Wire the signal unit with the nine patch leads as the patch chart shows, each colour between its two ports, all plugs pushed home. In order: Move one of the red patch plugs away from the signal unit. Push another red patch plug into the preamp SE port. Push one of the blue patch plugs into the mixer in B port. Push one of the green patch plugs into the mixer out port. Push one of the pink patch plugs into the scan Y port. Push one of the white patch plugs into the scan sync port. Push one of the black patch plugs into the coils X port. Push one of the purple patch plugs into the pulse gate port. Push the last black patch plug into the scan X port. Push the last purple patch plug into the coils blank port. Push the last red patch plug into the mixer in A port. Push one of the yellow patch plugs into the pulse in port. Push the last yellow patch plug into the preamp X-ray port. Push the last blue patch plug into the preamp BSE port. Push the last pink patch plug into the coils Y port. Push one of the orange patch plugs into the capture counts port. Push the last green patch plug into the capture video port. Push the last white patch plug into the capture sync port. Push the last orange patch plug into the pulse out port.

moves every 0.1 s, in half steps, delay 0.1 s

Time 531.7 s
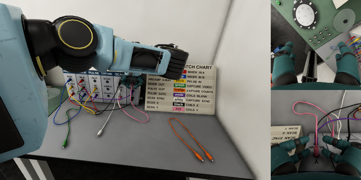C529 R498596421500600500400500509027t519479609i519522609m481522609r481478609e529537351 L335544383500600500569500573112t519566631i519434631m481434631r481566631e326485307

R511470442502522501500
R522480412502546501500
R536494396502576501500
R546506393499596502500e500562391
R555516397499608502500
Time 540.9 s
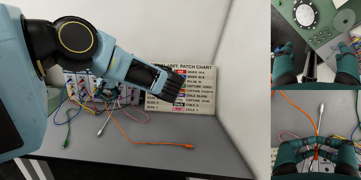C529 R466600392500600497400501508000t519495607i519506608m481511607r481489607e525551346 L335544383500600500568500573112t519566631i519434631m481434631r481566631e326485307

R466552626
R480584606
R490604573506500502500
R496600539
R500584517
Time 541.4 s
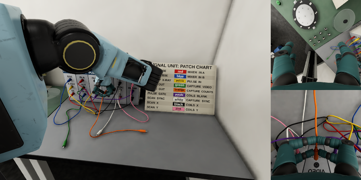C529 R458614417500600497400500508000t519495607i519506608m481511607r481489607e511557362 L335544383500600500569500573112t519566631i519434631m481434631r481566631e326485307

R500558504
R502534501
R501516498
R501506498
hold
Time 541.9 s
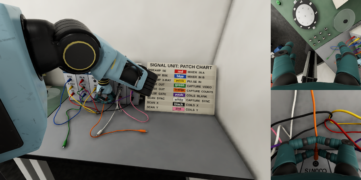C529 R458624418500600499400500508000t519495607i519506608m481511607r481489607e509560362 L335544383500600500569500573112t519566631i519434631m481434631r481566631e326485307

hold
hold
R499500504
R501500509
R501500513
R502500511503502499500
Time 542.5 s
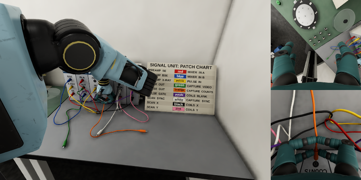C529 R459624419500600499400500508000t519495607i519506608m481511607r481489607e508560362 L335544383500600500569500573112t519566631i519434631m481434631r481566631e326485307

R500498511
R500498506
R500498504
R501500503
hold
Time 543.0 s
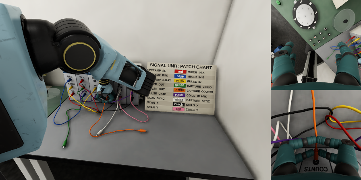C529 R459624421500600500400500509000t519495607i519506608m481511607r481489607e508560363 L335544383500600500569500573112t519566631i519434631m481434631r481566631e326485307

R499498502
hold
hold
R500498500
hold
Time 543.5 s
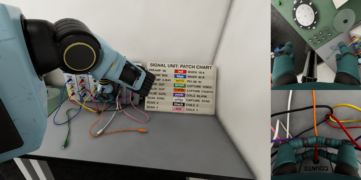C529 R459624422500600500400500509000t519495607i519506608m481511607r481489607e507560363 L335544383500600500569500573112t519566631i519434631m481434631r481566631e326485307

R499498502
hold
R499500502
R501500503
R500500504
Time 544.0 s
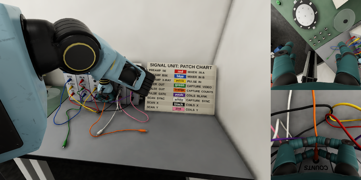C529 R459624422500600500400500509000t519495607i519506608m481511607r481489607e507560363 L335544383500600500569500573112t519566631i519434631m481434631r481566631e326485307

hold
hold
hold
R501498503
hold
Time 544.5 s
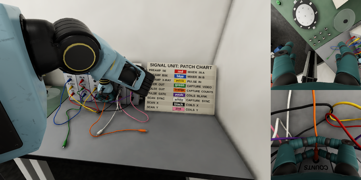C529 R459624423500600500400500509000t519495607i519506608m481511607r481489607e507560363 L335544383500600500569500573112t519566631i519434631m481434631r481566631e326485307

R501496503
R501494503
R500494504
R501494509
R502496511
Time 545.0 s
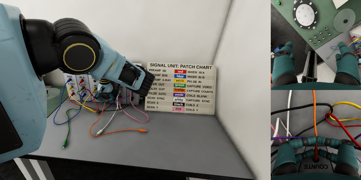C529 R459624423500600500400500509000t519495607i519506608m481511607r481489607e506560364 L335544383500600500569500573112t519566631i519434631m481434631r481566631e326485307

R501498515
R502498518
R501498520
R504498518
R501498513
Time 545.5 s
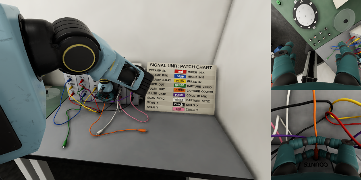C529 R459624425500600500400500509000t519495607i519506608m481511607r481489607e505560365 L335544383500600500569500573112t519566631i519434631m481434631r481566631e326485307

hold
R502498507
R502498501
R501498496
R500498494
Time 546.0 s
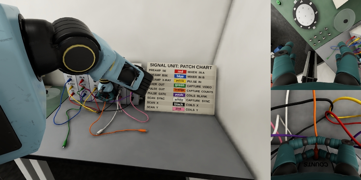C529 R459624425500600501400500509000t519495607i519506608m481511607r481489607e505560364 L335544383500600500569500573112t519566631i519434631m481434631r481566631e326486307

hold
hold
hold
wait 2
R500496496
hold
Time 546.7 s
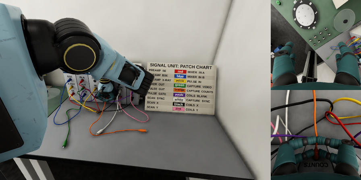C529 R459624424500600500400500509000t519495607i519506607m481511607r481489607e506560364 L335544383500600500568500573112t519566631i519434631m481434631r481566631e326485307

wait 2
Rt500508493i500487488m500486489r500513489
Rt500499498i500498496m500495496r500505496
R499496497t500488501i500510501m500506501r500494501
Rt500488501i500515502m500510502r500490502
Rt500486502i500516503m500510502r500490502
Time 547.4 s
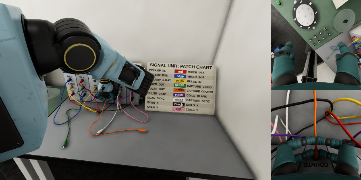C529 R459623424500600500400500509005t519488608i519510607m481514608r481486608e506560364 L335544383500600500569500573112t519566631i519434631m481434631r481566631e326485306

R501494498t500489501i500514502m500506501
R501486498t500491501i500510501r500497500
R500476496
R498462493t500499500i500502500m500499499r500501499
R498450489t500505498i500492497m500494497r500507497
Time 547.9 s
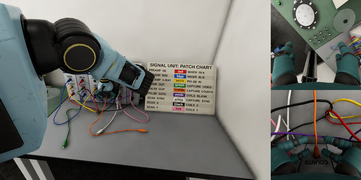C529 R459622424500600500400500509034t519475609i519525609m481521609r481478609e507559364 L335544383500600500569500573112t519566631i519434631m481434631r481566631e326485307

R493422467502500501500t500510495i500485493m500488493r500513493
R485400441t500502499i500498499m500498499r500502499
R471412400502500501500t500499502i500503503m500505503r500495503
R458440371500508500500
R451474367500536500500
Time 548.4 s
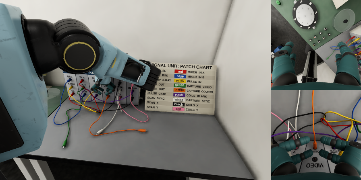C529 R456605414500600502400500509024t519479608i519520608m481518608r481482608e515553362 L335544383500600500569500573112t519566631i519434631m481434631r481566631e326485307

R451496379499570502500e501532468
R456508400499598504500e487552465
R458516412497610503500r500499500
R460518419499616504500e478550473
R459520421499616504500e477546475
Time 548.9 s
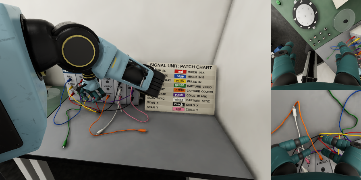C529 R448605394500600503415499553026t519479609i519521609m481521609r481479609e515559356 L335544383500600500569500573112t519566631i519434631m481434631r481566631e326485307

R456522422499616504500e480536480
R456526422499614504500e473542475
R456530424499614504500e464552463
R455532426500616504500e457562450
R454534428500616504500
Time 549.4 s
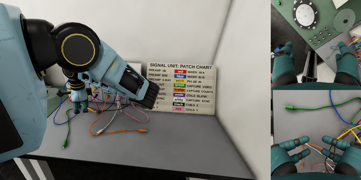C529 R438611377500600502489498599026t519479609i519521610m481521609r481479609e508571348 L335544383500600500569500573112t519566631i519434631m481434631r481566631e326485307

R454536430500616504500
R456538435500616504500
R458540440501616503500
R463544446501616503500
R466546453501614503500
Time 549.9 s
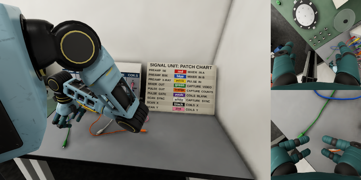C529 R429619364499600503566498575026t519479609i519521610m481521609r481479609e497583332 L335544383500600500569500573112t519566631i519434631m481434631r481566631e326485307

R473544462500602504500
R481542472501586503500
R490534481501558503500
R493526489502534501500
R498516495
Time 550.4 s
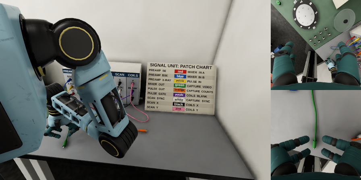C529 R424627357499600503598500522026t519479609i519521610m481521609r481479609e490586318 L335544383500600500569500573112t519566631i519434631m481434631r481566631e326485307

hold
hold
hold
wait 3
R501500503
hold
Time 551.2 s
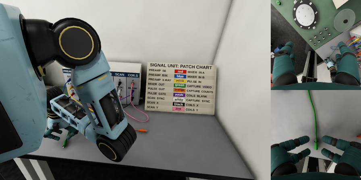C529 R424629357500600504598500518026t519479609i519521610m481521609r481479609e489586317 L335544383500600500569500573112t519566631i519434631m481434631r481566631e326485307

hold
hold
hold
R502506501499502502500
R503516503
R503526503
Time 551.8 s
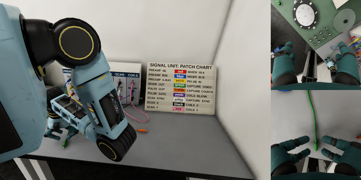C529 R424629358499600503598500518026t519479609i519521610m481521609r481479609e489586317 L335544383500600500569500573112t519566631i519434631m481434631r481566631e326485307

R501532503
R502530501
R500526500
R501520498
R501514498
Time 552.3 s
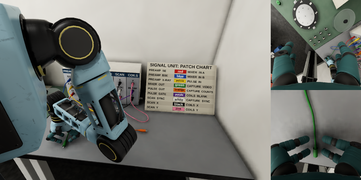C529 R424636358499600503598500517026t519479609i519521610m481521609r481479609e490586317 L335544383500600500569500573112t519566631i519434631m481434631r481566631e326485307

hold
hold
hold
R500504500t500505500i500495499m500495500r500505500
hold
R501506498t500505500i500495500
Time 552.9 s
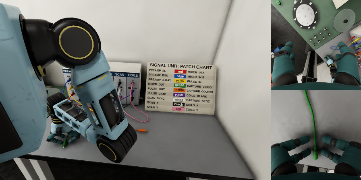C529 R424637358499600503598501518021t519481609i519519609m481519608r481481609e490586316 L335544383500600500569500573112t519566631i519434631m481434631r481566631e326485307

R501506498t500505500i500495500m500496501r500504501
R503508499t500505500i500495500m500496501r500504501
R503508499t500505500i500495500m500496501r500504501
R503510499t500505500i500495500m500496501r500504501
Rt500505500i500495500m500502501r500498501
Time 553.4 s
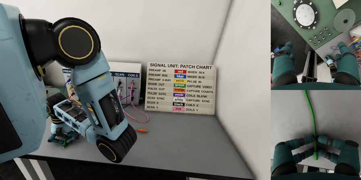C529 R424637358499600503598501517006t519489609i519512609m481512608r481487608e490586316 L335544383500600500569500573112t519566631i519434631m481434631r481566631e326485307

Rt500505500i500495500
Rt500505500i500496500
Rt500499500i500500501m500501501r500499501
Rt500504497i500493495m500493497r500507497
Rt500508493i500487490m500487492r500513492
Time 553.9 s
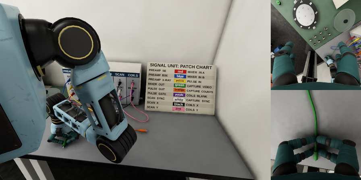C529 R424637358499600503598501517000t519493608i519508608m481512607r481487607e490586316 L335544383500600500569500573112t519566631i519434631m481434631r481566631e326485307

R503506499t500511491i500484486m500484488r500516488
R503500499m500485489r500515489
R503492499
R503478499
R503466499r500515489
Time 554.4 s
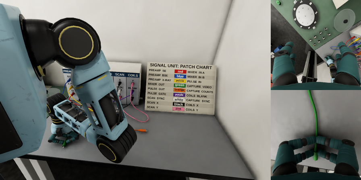C529 R424636358499600503598501517000t519495607i519506607m481511606r481489607e490586316 L335545383500600500569500573112t519566631i519434631m481434631r481566631e326485307

R501458498i500485487
R501460498
R499468497
R501478498
R501488498
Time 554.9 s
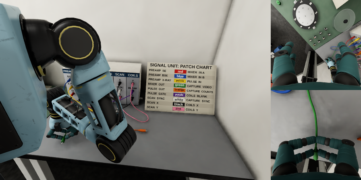C529 R424629358499600503598501517000t519495607i519506607m481511607r481489607e489586316 L335544383500600500569500573112t519566631i519434631m481434631r481566631e326485307

hold
hold
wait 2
R502494501500492500500
R505486504500480500500
R514476509500452500500
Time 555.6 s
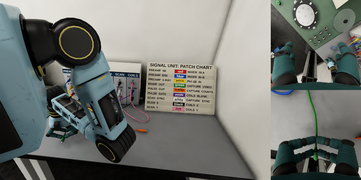C529 R424628358499600503598501519000t519495607i519506607m481511607r481489607e489586317 L335544383500600500569500573112t519566631i519434631m481434631r481566631e326485307

R520468514500424500500
R529462519500400500500e553476575
R532460523500388500500e560468586
R537460527500384500500
R538460529500382500500
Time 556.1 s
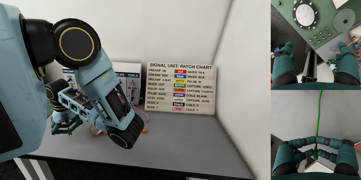C529 R429621362497600503571500571000t519495607i519506607m481511607r481489607e500581331 L335544383500600500569500573112t519566631i519434631m481434631r481566631e326485307

R539462532500382500500
R541462532501382498500r500515488
R543464535499382497500
R543466535499382497500
R544466537498382499500
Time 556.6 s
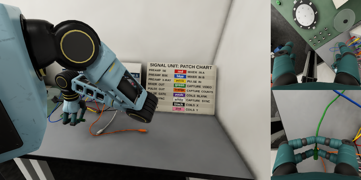C529 R436615368497600501502499600000t519495607i519506607m481511607r481489607e509572343 L335544383500600500569500573112t519566631i519434631m481434631r481566631e326485307

R544468537500382500500
R540468541500382500500
R540472542501382498500
R538472546501382498500
R538474553501386498500
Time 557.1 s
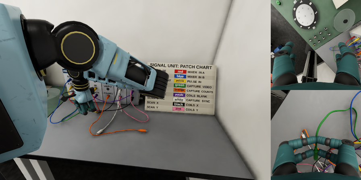C529 R445608376498600498427500568000t519495607i519506607m481511607r481489607e519556354 L335544383500600500569500573112t519566631i519434631m481434631r481566631e326485307

R542474577501404498500
R547474605501428498500
R545482632501458498500
R543492644
R533512636502492501500
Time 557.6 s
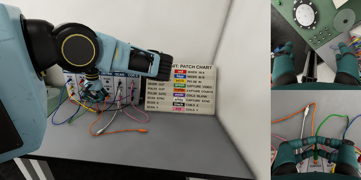C529 R455603397500600498401501511000t519495607i519506607m481511607r481489607e520545361 L335544383500600500569500573112t519566631i519434631m481434631r481566631e326485307

R523528617
R513540581504500500500
R505542549
R501534522
R500522506
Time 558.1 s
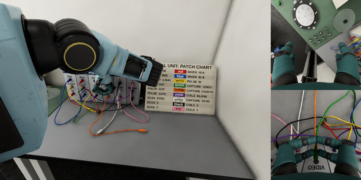C529 R459609417500600498400500509000t519495607i519506607m481511607r481489607e513552364 L335545383500600500569500573112t519566631i519434631m481434631r481566631e326485307

hold
hold
hold
hold
R499498497502498501500
hold
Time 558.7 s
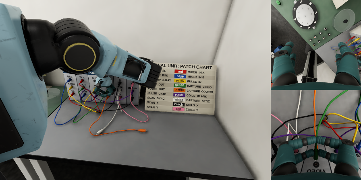C529 R459612418500600499400501509000t519495607i519506607m481511607r481489607e513553364 L335544383500600500569500573112t519566631i519434631m481434631r481566631e326485307

hold
R500498500
R500498504
R499498508
R498498512
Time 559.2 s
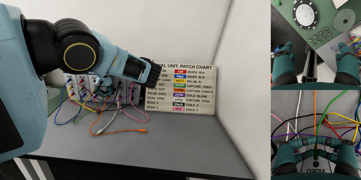C529 R459612419500600499400500508000t519495607i519506607m481511607r481489607e512553364 L335544383500600500569500573112t519566631i519434631m481434631r481566631e326485307

R498498510502500501500
R499498508
R500496504
hold
hold
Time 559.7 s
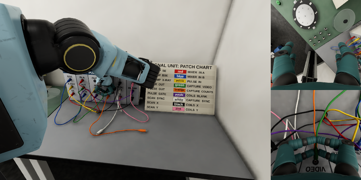C529 R459612421500600500400500508000t519495607i519506607m481511607r481489607e511553365 L335544383500600500569500573112t519566631i519434631m481434631r481566631e326485307

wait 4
R500498496
hold
hold
hold
R498498499
R499498502
hold
hold
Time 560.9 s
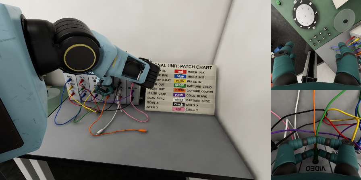C529 R458611421500600500400500508000t519495607i519506607m481511607r481489607e511553365 L335544383500600500569500573112t519566631i519434631m481434631r481566631e326485307

R500500500
hold
R500498500
R500498500
R500498500
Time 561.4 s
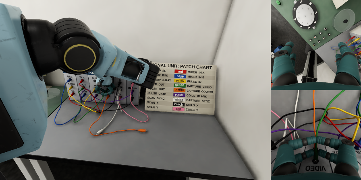C529 R459612422500600500400500508000t519495607i519506607m481511607r481489607e511553365 L335544383500600500569500573112t519566631i519434631m481434631r481566631e326485307

R500498500
R499498502
R499498502
R499498504
hold
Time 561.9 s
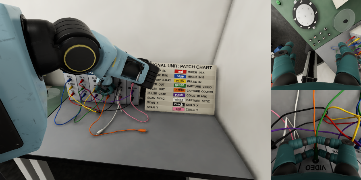C529 R459612422500600500400500508000t519495607i519506607m481511607r481489607e510554366 L335544383500600500569500573112t519566631i519434631m481434631r481566631e326485307

hold
R499498502
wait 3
R501498503
R500498504
R502498507
R500498511
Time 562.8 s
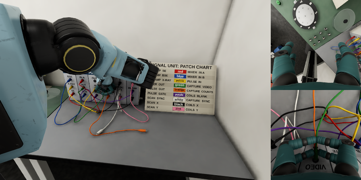C529 R459611423500600500400500508000t519495607i519506607m481511607r481489607e510554366 L335544383500600500569500573112t519566631i519434631m481434631r481566631e326485307

R501500515
R500500517
R502500518
R502500518
hold
